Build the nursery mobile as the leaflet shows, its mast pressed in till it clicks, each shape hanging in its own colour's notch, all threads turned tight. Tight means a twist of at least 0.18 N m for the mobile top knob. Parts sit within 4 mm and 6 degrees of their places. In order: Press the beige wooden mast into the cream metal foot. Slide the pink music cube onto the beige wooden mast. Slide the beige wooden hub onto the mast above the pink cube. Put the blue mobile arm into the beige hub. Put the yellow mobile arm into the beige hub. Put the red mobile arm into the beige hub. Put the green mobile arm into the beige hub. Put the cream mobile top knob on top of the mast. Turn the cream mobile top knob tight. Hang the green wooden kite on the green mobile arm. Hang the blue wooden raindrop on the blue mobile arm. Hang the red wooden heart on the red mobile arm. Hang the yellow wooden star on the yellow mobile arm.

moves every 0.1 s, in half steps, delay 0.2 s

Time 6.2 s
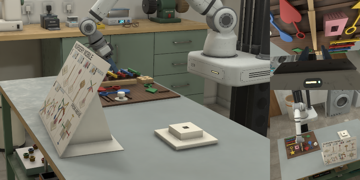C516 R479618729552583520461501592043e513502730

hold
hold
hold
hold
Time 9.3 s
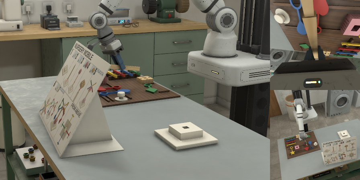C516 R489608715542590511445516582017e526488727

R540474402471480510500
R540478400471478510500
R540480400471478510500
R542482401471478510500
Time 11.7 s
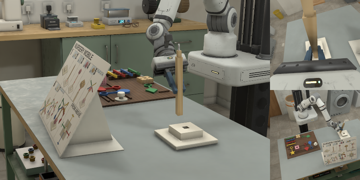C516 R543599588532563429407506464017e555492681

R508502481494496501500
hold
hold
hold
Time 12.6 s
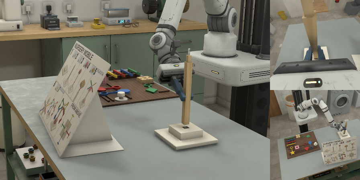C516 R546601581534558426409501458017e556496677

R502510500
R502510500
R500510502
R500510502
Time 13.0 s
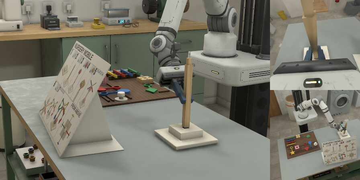C516 R546603581534558426409501458017e555497676

R500512500
R500510498
R500510500
R500510500
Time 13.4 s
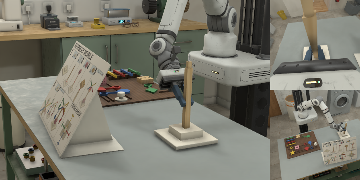C516 R546606581534558426409501458017e555499675

R500512500
R500510500
R500510500
R500508500
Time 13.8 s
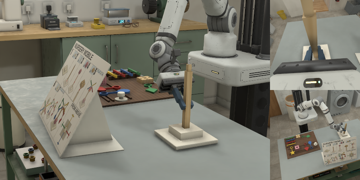C516 R546608581534558426409501458017e554501674

R500508500
hold
hold
R500500500500500500500
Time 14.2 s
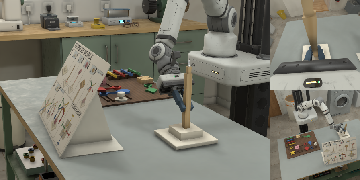C516 R546610581534558426409501458017e554501674

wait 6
R500502500
R500506500
R500508500
R500512500
R500516498
R500520498
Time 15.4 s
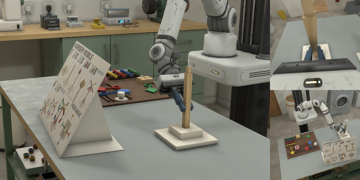C516 R546610581535557426409501458017e554502674

R500522498
R500524498
R500526498502500502500
hold
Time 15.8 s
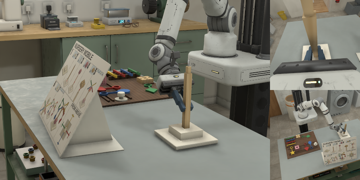C516 R546610581535557425409501458017e553502673

hold
R500520498
R500516498
R500510498
R500502498
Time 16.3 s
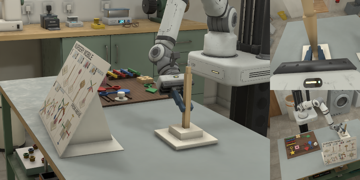C516 R546610581535557425409501458017e553502673

R500498498
R500494498
hold
hold
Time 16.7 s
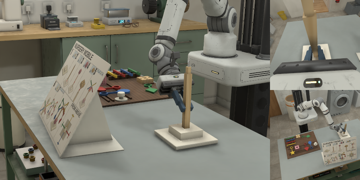C516 R546610581535557426409501458017e553502674

R500498500500500500500
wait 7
R500500500500500500527
hold
hold
hold
hold
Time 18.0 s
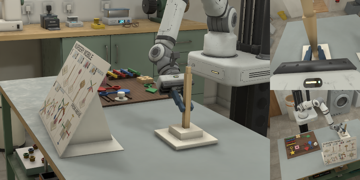C516 R546610581535557425409501458024e553502674

hold
hold
hold
R495488511502500502500
R488474526502500502532
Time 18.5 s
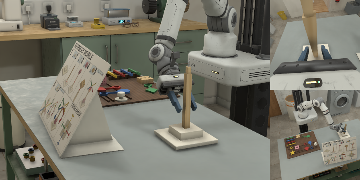C516 R546610581535557426409501458044e553502674

R477460548503500503500
R467460566509500504500
R457470585519500508500
R448486597528498514500
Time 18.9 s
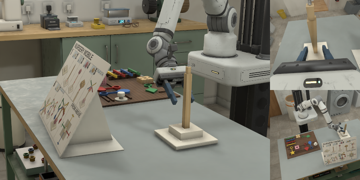C516 R543604588534559427409500458055e553496678

R442498604532498515500
R440506606533500516500
R442512606535500518500
R442512606535498518500
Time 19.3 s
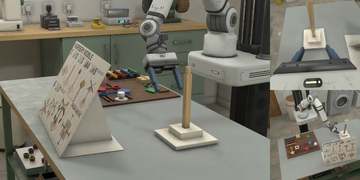C516 R530602612527577443409500458076e552484692

R440514606535498518500
R438516607535500518500
R440516608535500516500
R440516606535500518500
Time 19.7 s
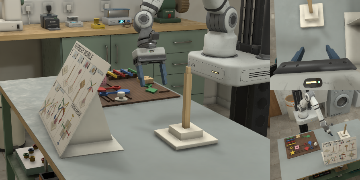C516 R519604632518590461410499457076e551481699

R438516605535500518500
R438516607535500518500
R438516607535500518500
R440516608535498518500
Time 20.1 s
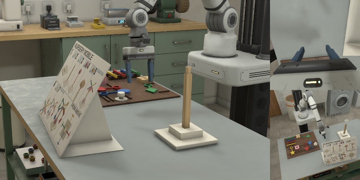C516 R505608658505599488410499456076e548479705

R440516608535498516500
R440514608535500518500
R438514607535500518500
R438512607535500518500
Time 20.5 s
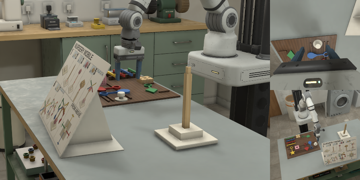C516 R494610678495599510411500455076e545479708

R438512607537500518500
R440512608537500518500
R440510606535500518500
R438510605535498518500
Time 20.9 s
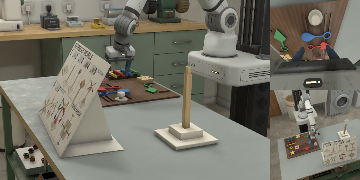C516 R480613704481591537411500455076e537484711

R440508604535498518500
R444506596533500517500
R457504573526500514500
R474504545517500508500
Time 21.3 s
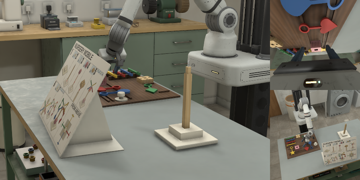C516 R469615723472578555411500454076e530488713

R487502522509500504500
hold
hold
hold
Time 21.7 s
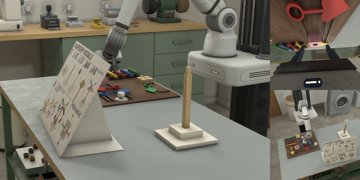C516 R464615732468571563411500454076e525493715

R497512505
R491526512
R487540520
R487546524
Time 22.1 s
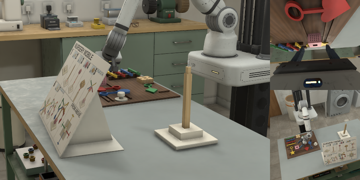C516 R463618733468570563411500454076e523495715

R489542520
R492532517
R496518509
hold
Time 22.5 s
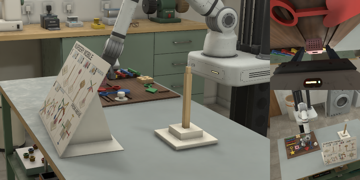C516 R461627737468570563411500454076e518502716

hold
R502500500500498500466
hold
hold
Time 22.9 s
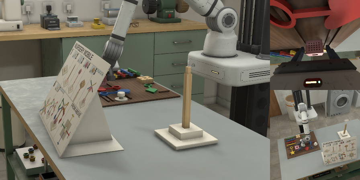C516 R460628738468570563411500454076e517502716

hold
hold
hold
hold
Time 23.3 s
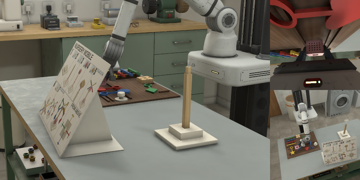C516 R461628738467570563411500454053e517502716

hold
R500482500
R501464494
R513442476500494500500
R527428453500488500500
R540430431500484500500
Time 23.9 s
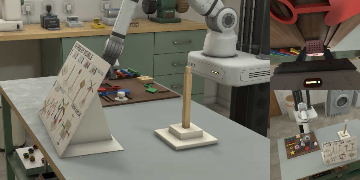C516 R460624737467571563411500454053e519499716

R547440418500484500500
R550450413500484500500
R551456409500482500500
R551458407500482498500
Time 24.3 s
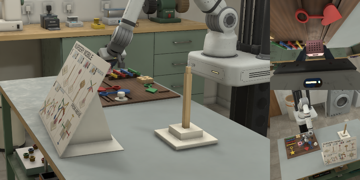C516 R469609721460571558418500443053e535486710

R551458407500482498500
R553462407500480500500
R553462407500480500500
R552462405500480500500
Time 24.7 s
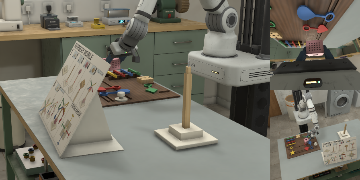C516 R480600701452571552426501432053e548480704

R552462405498480498500
R554460405498478498500
R554462405500476500500
R552462405500474500500
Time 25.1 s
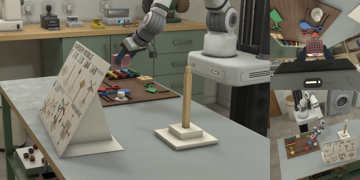C516 R490593683446571546436501423053e557477700

R552462405500474500500
R554462405498474500500
R554462405498472500500
R554462405500470500500
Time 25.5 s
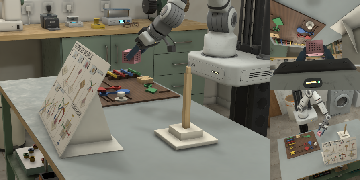C516 R501585663439571535451501413053e568474697

R554462405500470500500
R554462403500470500500
R554462403500468500500
R554462403500466500500
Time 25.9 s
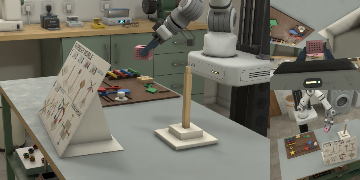C516 R513577642433571521471501404053e576473695

R554464401498466500500
R554466401498466500500
R556468402498464500500
R559472400500464500500
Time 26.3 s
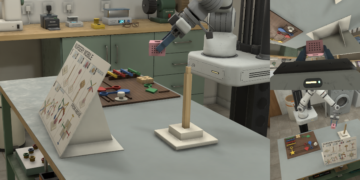C516 R524569621430572504495501400053e582473693

R559476398500464502500
R557484400498464502500
R553492407498466502500
R542498431498474500500
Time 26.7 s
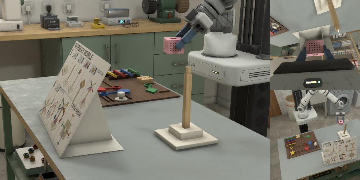C516 R538562596432571484524501403053e588476687

R526504455498482500500
R511502478
hold
R500500502500498500500
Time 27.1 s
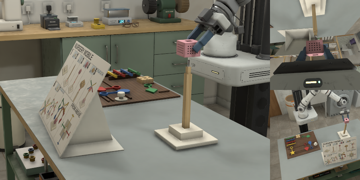C516 R545562583435571472540500408053e590479683

hold
hold
R500512500
R500526502500502500500
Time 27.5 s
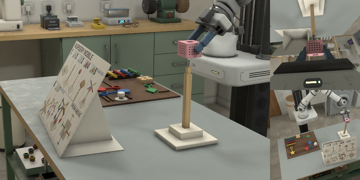C516 R546562583436571471542500409053e590479683

R500536502
R500538502
R500536502
R500530500
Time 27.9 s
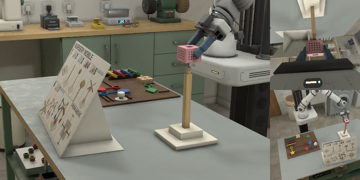C516 R546567583436571471541500409053e590480681

R500518500
hold
hold
hold
